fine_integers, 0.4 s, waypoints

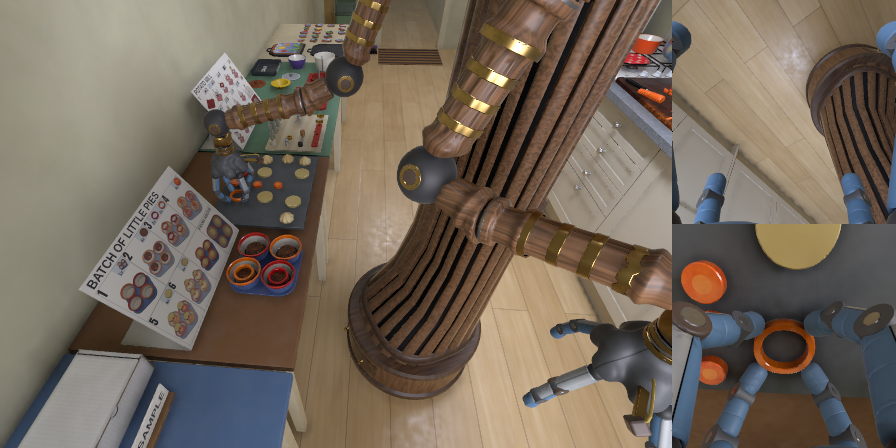R 609 -397 32, 0 0 -100, 91 42 0, 56, tips 0 -37 179, 38 0 179, 0 39 179, -38 0 179. L 110 589 223, 0 0 -100, 97 -25 0, 195, tips 0 110 179, 110 0 179, 0 -110 179, -110 0 179. Base. Camera 580 623 841, -23 -66 -72, -94 34 -1
60927,-39703,3247,-16964,-26442,-37,5640,0,-3746,17911,3804,22,17914,-4,3854,17919,-3819,9,17904,10965,58897,22317,24831,19219,33,19540,0,10970,17886,10982,0,17879,-1,-10982,17880,-10983,0,17879,0,0,0

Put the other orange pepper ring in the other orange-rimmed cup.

60935,-39718,3152,-16960,-26437,-29,3972,0,-3204,17731,2973,27,17637,-6,3027,17642,-3090,11,17627,10973,58896,22317,24841,19225,35,19540,0,10970,17885,10981,0,17879,-1,-10982,17880,-10983,0,17879,1,-2,-1
